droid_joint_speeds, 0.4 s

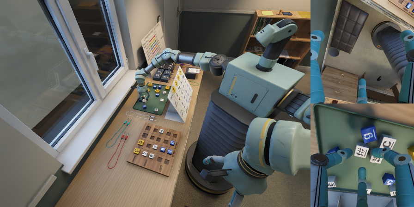R joints 63 78 -103 59 -89 63 -58, 334 -690 869, 0 0 -100, -96 -29 0, 43, tips 0 -30 147, 26 14 147, -26 15 147. L joints 126 25 -107 63 -109 131 -101, 560 208 1352, 0 0 -100, 0 -100 0, 142, tips 0 82 147, 71 -41 147, -71 -41 147. Torso joints 492. Base. Camera 776 196 1820, -37 -58 -73, -81 59 -6

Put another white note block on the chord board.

[0.00, 0.00, 0.00, -0.02, 0.02, 0.01, 0.00, 0.69, 0.000, 0.000, 0.000, 0.000, 0.000, 0.000, 0.000, 0.000, 0.000, 0.00, 0.00, 0.00, 0.00, 0.00, 0.00, 0.00, 0.00, 0.000, 0.000, 0.000, 0.000, 0.000, 0.000, 0.000, 0.000, 0.000, 0.000, 0.000, 0.000, 0.000]
